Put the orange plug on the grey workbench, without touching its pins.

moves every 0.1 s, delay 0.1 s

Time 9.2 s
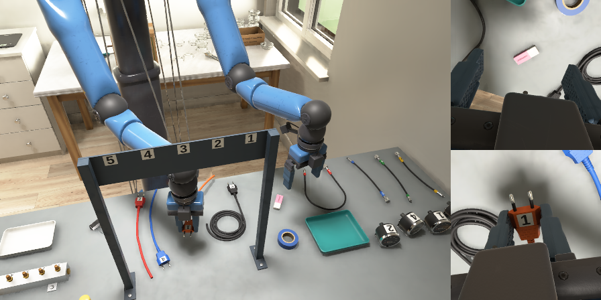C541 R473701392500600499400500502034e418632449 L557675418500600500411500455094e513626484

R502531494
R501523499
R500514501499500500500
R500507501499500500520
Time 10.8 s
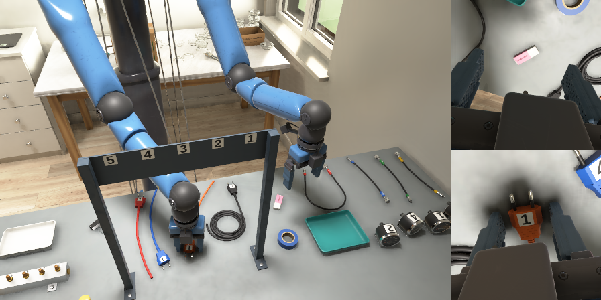C541 R473717388500600500400500503054e423627442 L557675418500600500411500455094e513626484

R499473504
R497463509500500500513
R496461515
R495464519500500500516
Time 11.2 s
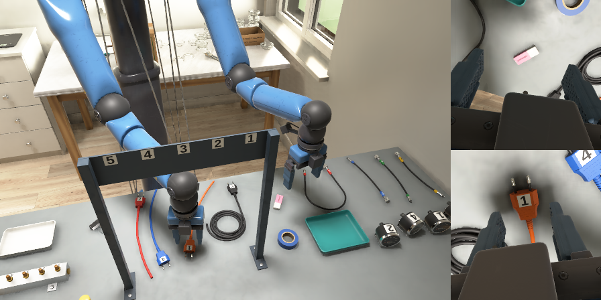C541 R473706390500600500400500503054e419631447 L557675418500600500411500455094e513626484

R496474516
R498484510501500501500
R499493504
hold
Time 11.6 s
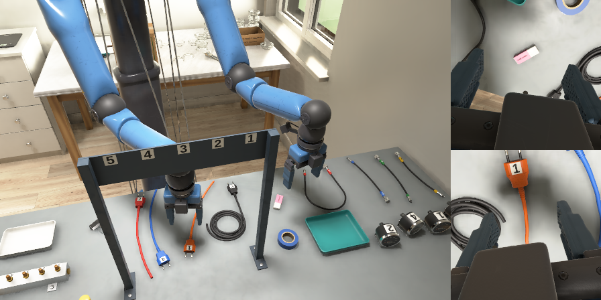C541 R471694397500600500400500503070e415634453 L557675418500600500411500455094e513626484

hold
hold
R500499501
hold
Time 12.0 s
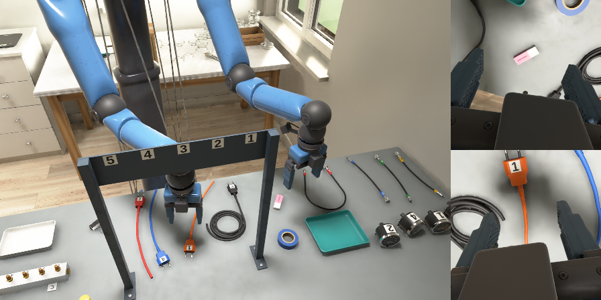C541 R471693397500600500400500503070e415634453 L557675418500600500411500455094e513626484

hold
hold
hold
hold
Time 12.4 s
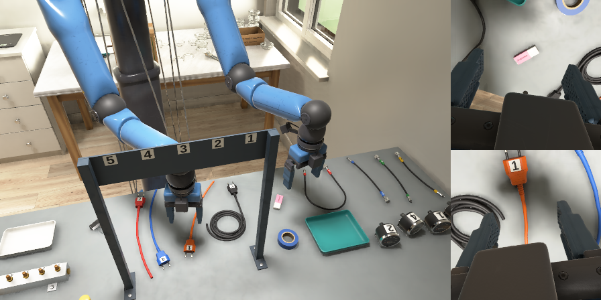C541 R472693397500600500400500503070e415634453 L557675418500600500411500455094e513626484

hold
hold
hold
hold
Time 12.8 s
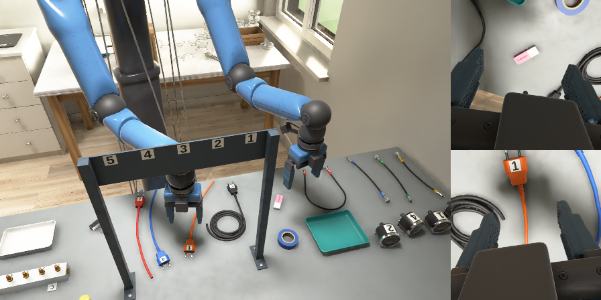C541 R472693397500600500400500503070e415634453 L557675418500600500411500455094e513626484

done
